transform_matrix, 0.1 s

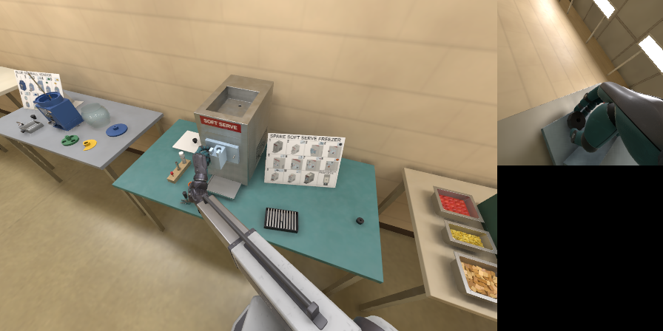R 608 646 272, 99 -4 -12, 13 51 85, 27, tips 11 24 122, 23 67 122, 5 66 122, -8 28 64, -17 31 57. Base. Head 21 48. Camera 26 201 961, 62 24 -75, 36 -93 0
matrix: -0.025 0.129 0.991 0.608 0.862 0.506 -0.044 0.646 -0.507 0.853 -0.124 0.272; gripper: 0.027; thumb: 0.011 0.024 0.122; index: 0.023 0.067 0.122; middle: 0.005 0.066 0.122; ring: -0.008 0.028 0.064; little: -0.017 0.031 0.057
base: 0.000 0.000 0.000
head: 0.370 0.846

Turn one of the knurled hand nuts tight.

matrix: -0.022 0.141 0.990 0.607 0.808 0.586 -0.065 0.648 -0.589 0.798 -0.127 0.271; gripper: 0.028; thumb: 0.012 0.023 0.122; middle: 0.005 0.067 0.122
